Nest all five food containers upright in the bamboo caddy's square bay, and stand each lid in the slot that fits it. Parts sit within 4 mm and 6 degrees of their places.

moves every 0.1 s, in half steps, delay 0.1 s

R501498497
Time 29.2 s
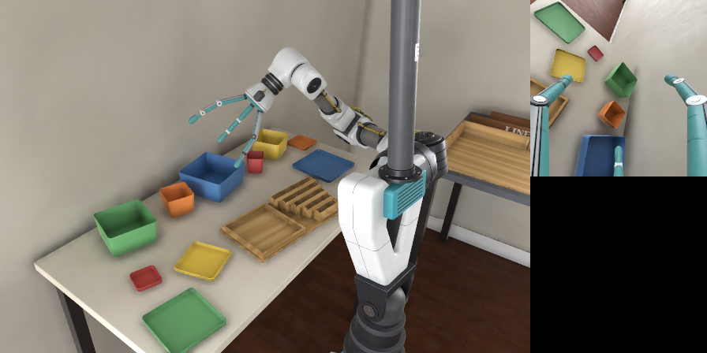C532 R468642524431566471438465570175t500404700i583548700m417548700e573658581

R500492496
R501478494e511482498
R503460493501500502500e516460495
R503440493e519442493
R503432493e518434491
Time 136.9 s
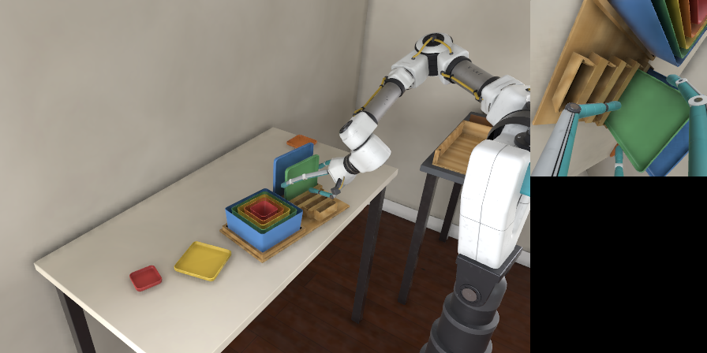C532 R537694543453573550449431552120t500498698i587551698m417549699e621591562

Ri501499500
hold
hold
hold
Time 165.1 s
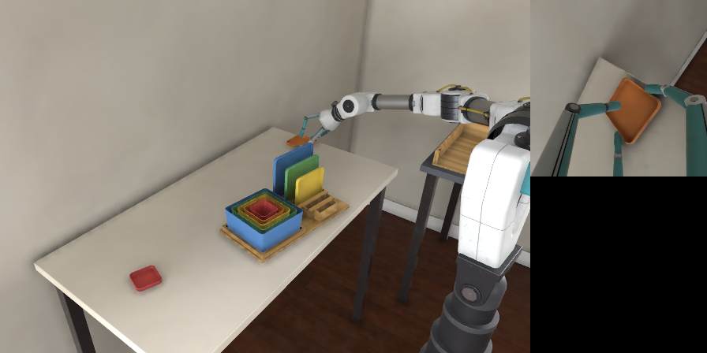C532 R538702654442567546552574458067t500498698i552528699m448528699e649631566

Ri482496499m517496499
Ri480497499m520497499
Ri478497499m523499499
hold
R500496496
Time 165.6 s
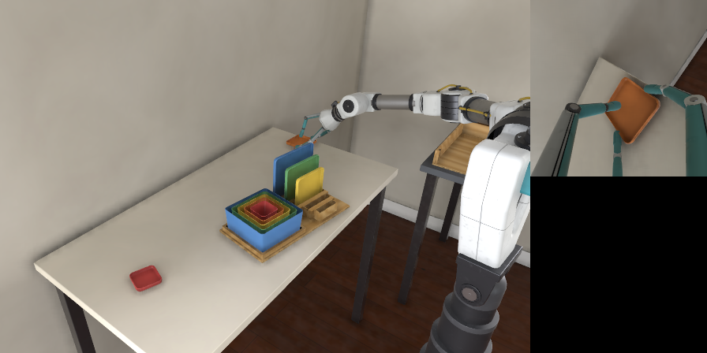C532 R538702654442567546552574458066t500498698i551528699m449527699e649631566

hold
hold
hold
R501488494
R501476494
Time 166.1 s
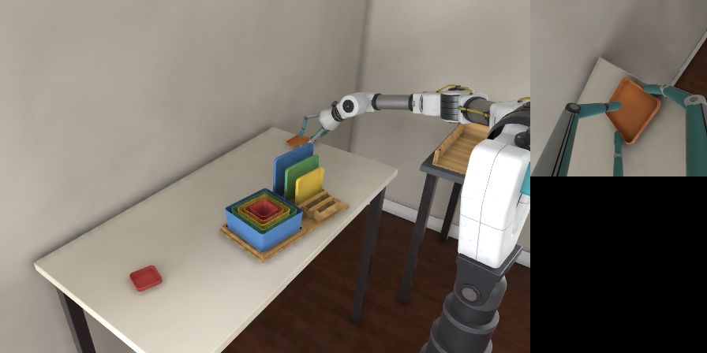C532 R538702654442567546552574458066t500498698i551528699m449528699e649631566

R501462494
R500452496
R500452496
R501460494
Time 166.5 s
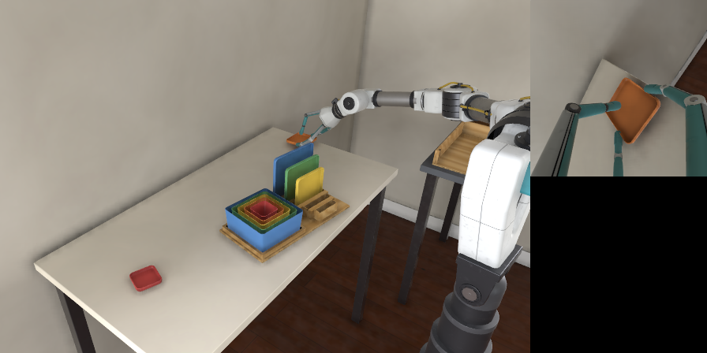C532 R538698654442567547552575458066t500498698i551528699m449529699e650629567

R501472494
hold
hold
hold
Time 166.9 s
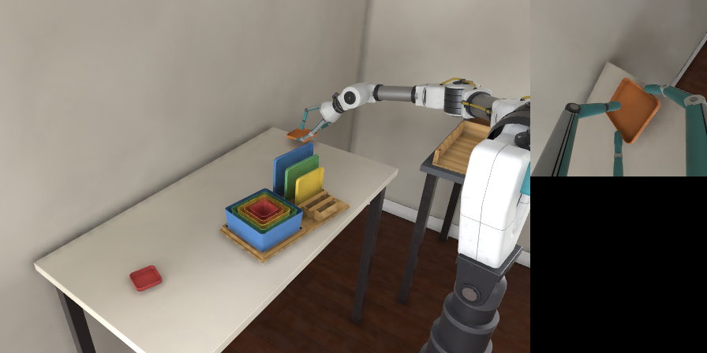C532 R538694654442567547552575458066t500498698i551528699m449529699e651626568

hold
R498478494503496498500
R498456489507492493500
R496426479513484487500e511458507
R495402465519474481500e520444509
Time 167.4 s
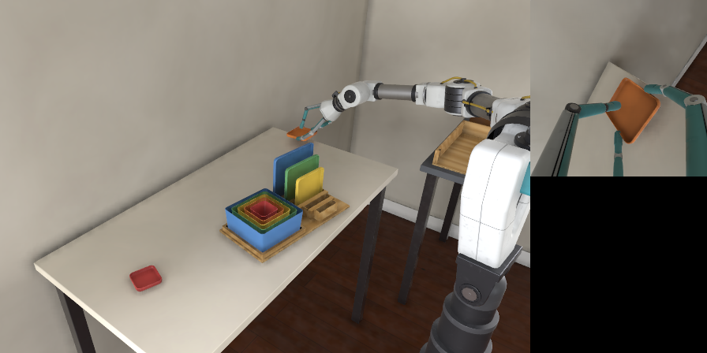C532 R538692654442567546553574460066t500498698i551528699m449529699e651625568

R495388447526464474500
R494380426533456470500
R493382407537450465500
R494390393540448463500
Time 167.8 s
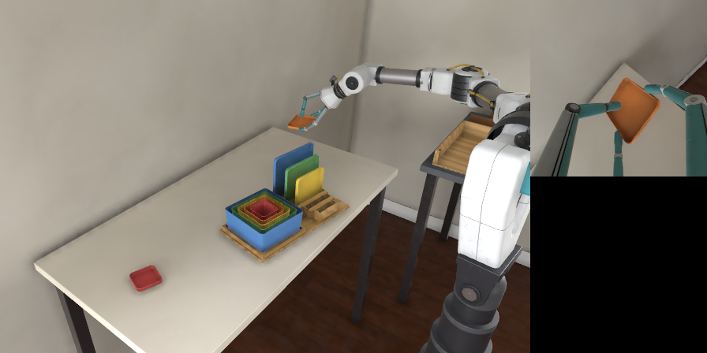C532 R537676647442568545567571479066t500498698i551528699m449529699e656615569

R496400382541444460500
R497412372543442459500
R498422366543440456500
R501430360545438455500
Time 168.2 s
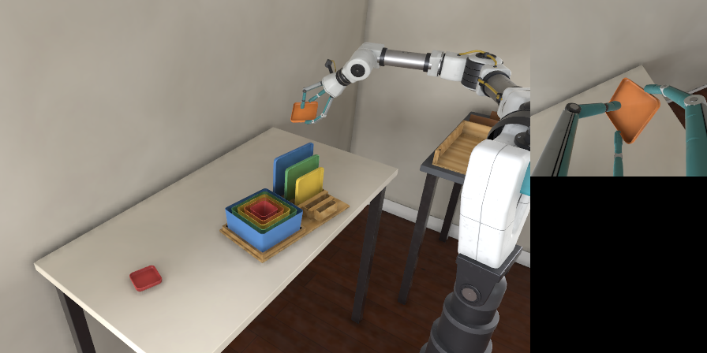C532 R536658627443570544582553522066t500498698i551528699m449529699e663603569

R504438356547436454500
R507446354548434453500e508452495
R509456353548432453500e506452494
R509462350550432452500
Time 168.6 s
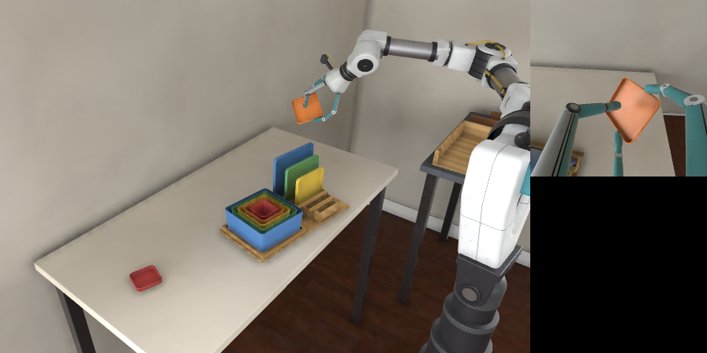C532 R537649605446572543577522560066t500498698i551528699m449529699e665596568

R513472348549432450500
R514476347549432450500
R519484346549432450500
R520492348550432452500
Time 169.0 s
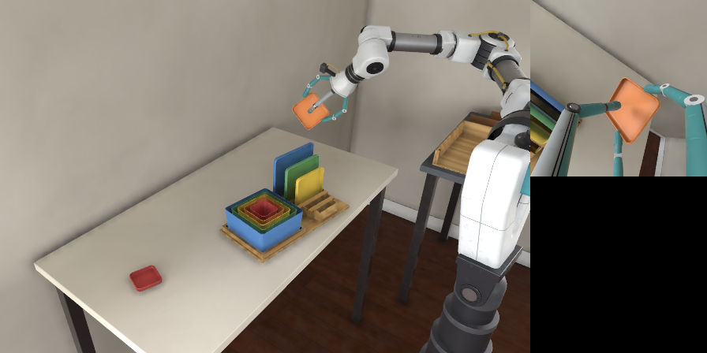C532 R538645584448574544554489583066t500498698i551528699m449529699e663590568

R522500347550432452500e456448490
R522512347550434452500
R521526350548436453500
R521542354547438454500
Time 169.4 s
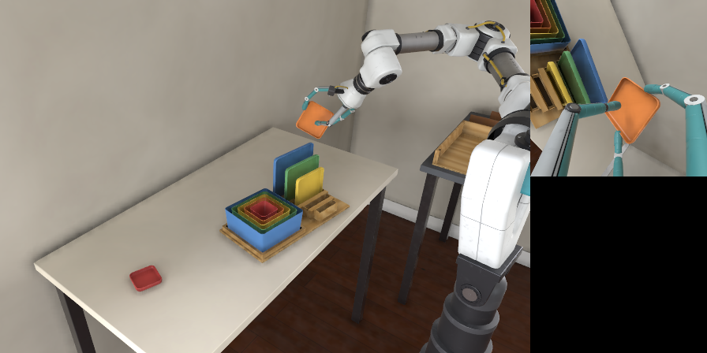C532 R542645560451574546514455588066t500498698i551528699m449529699e656582566

R521564368544442458500
R521584383541444460500
R517608411536450463500e397508482
R514624437532456468500e403526485
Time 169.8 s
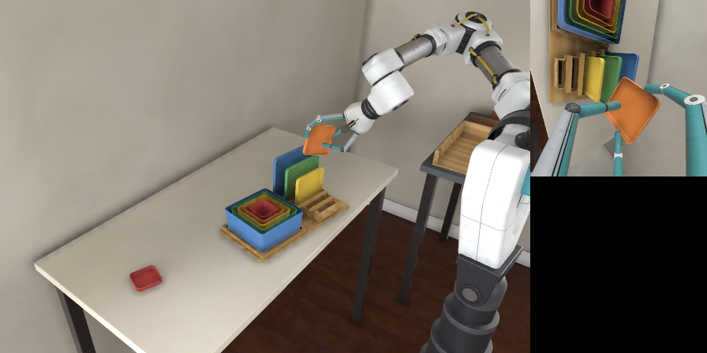C532 R545654539453574549474436572066t500498698i551528699m449529699e640577564

R510628463523468476500
R507620481515480486500
R506602491
R504580495
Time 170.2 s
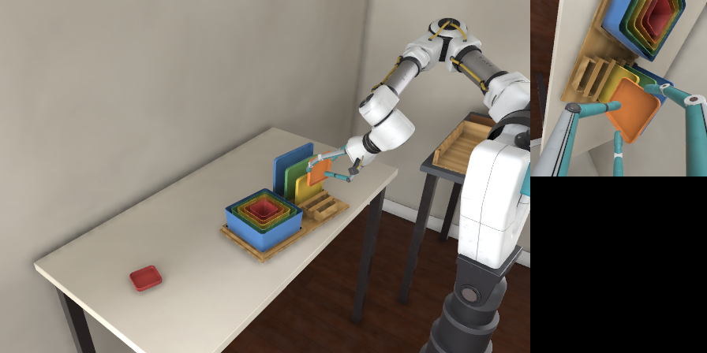C532 R547674532454573550451432554066t500498698i551528699m449529699e625582562

R502556496
R500536496
R501520497
R501508497
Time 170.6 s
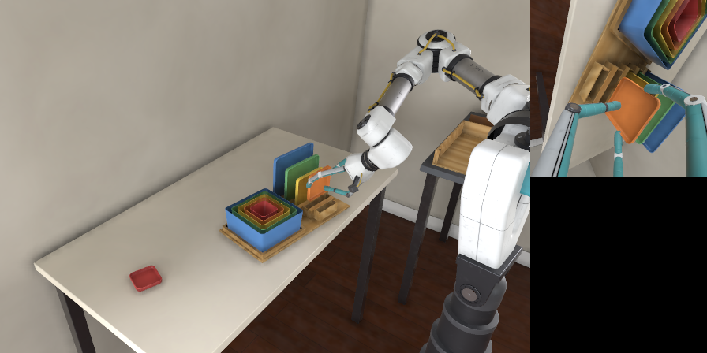C532 R547685532454573550449432553066t500498698i551528699m449529699e621589562

hold
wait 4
R499500498
hold
hold
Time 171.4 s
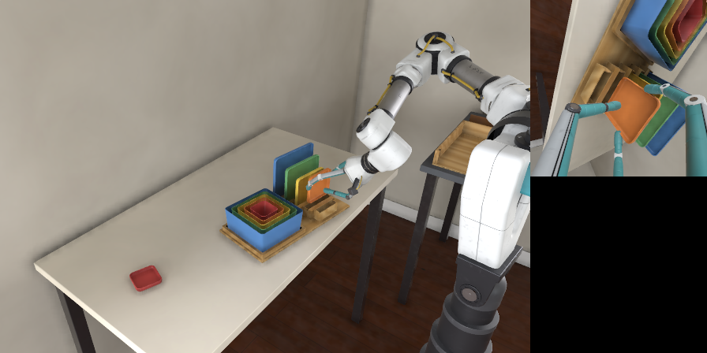C532 R547686532454573550449432553066t500498698i551528699m449529699e621590562

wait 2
R500502500497500499500
R498506501494498499500
R498512501
R500516500
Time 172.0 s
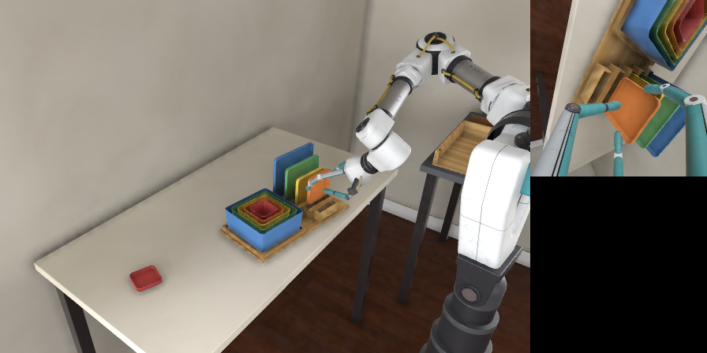C532 R547687532454574549449433553066t500498698i551528699m449529699e622591562

R501522497500500500500
R501528497
R501532497501500502500
R501534497
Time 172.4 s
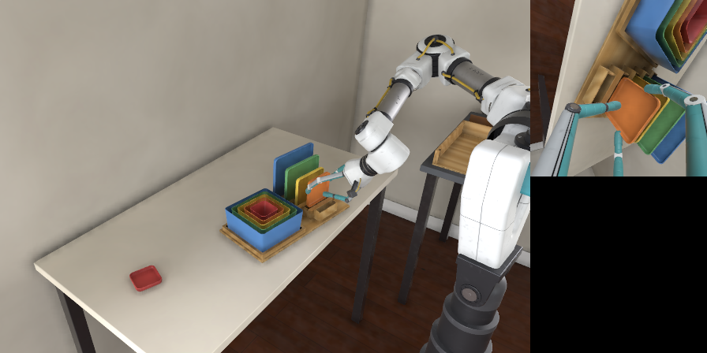C532 R547691532454574548449433554066t500498698i551528699m449529699e622593563

R500532496501500502500
R500528496
R500520496503500501500
R501514497
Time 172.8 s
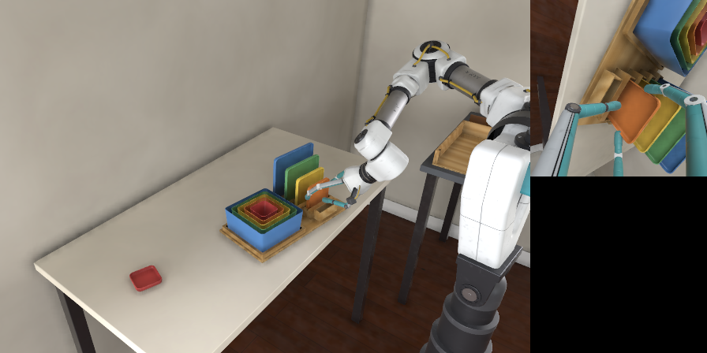C532 R547697532453574549449433554066t500498698i551528699m449529699e620598563

hold
hold
hold
R502502499500500500500i511506500m489506500
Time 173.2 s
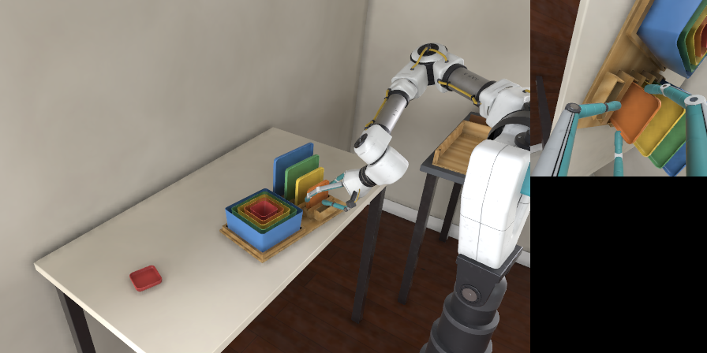C532 R547698532453573549449432553066t500498698i551528699m449529699e619598562

Ri515508499m485508499
Ri519510497m481510497
Ri510505499m491505499
Ri499500501m501500501
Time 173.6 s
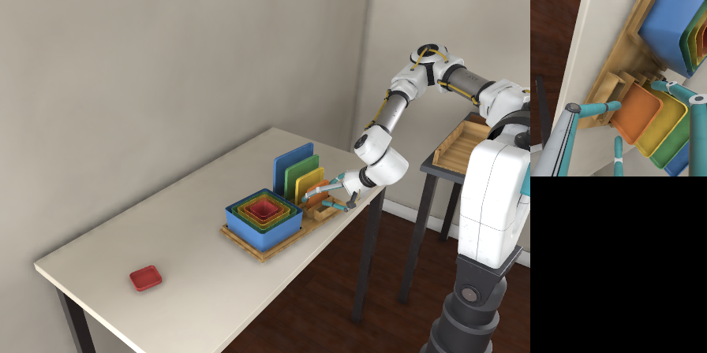C532 R547698532453573549449432553088t500498698i565536698m435537698e619599563

Ri494498502m506497502
Ri494498501
hold
hold
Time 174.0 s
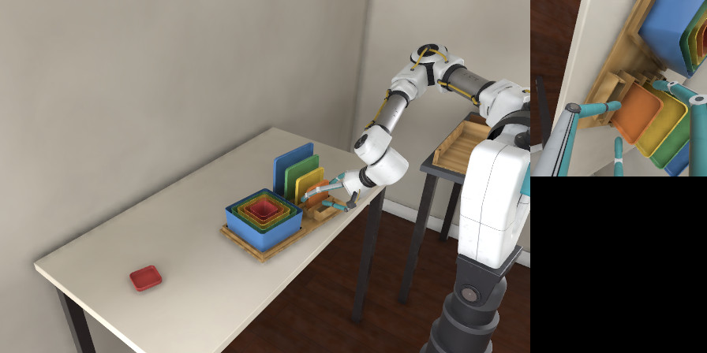C532 R547698532453573549449432553086t500498698i564536699m437536699e619599563

Ri499500500
hold
hold
hold
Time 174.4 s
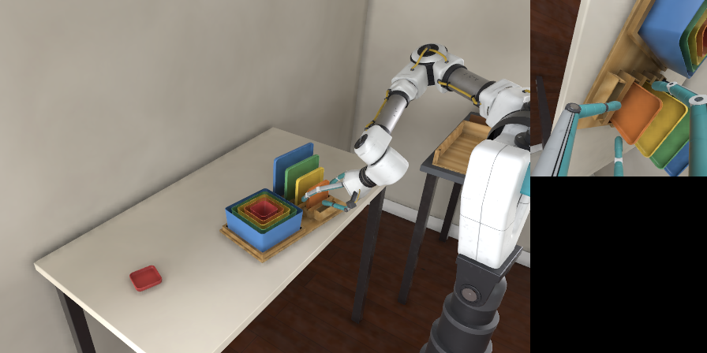C532 R547698532453573549449432553084t500498698i562536699m437536700e619599563

hold
R509490487
R518480477
R524458471
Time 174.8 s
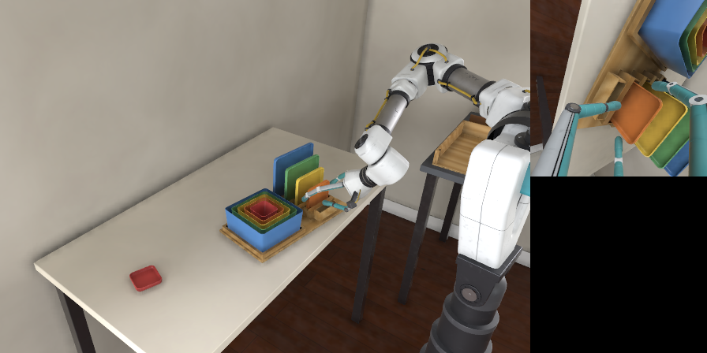C532 R548697531453573549449432553084t500498698i562536699m437536700e619598562

R522436472
R514408481
R507392489
R503400493e535426499
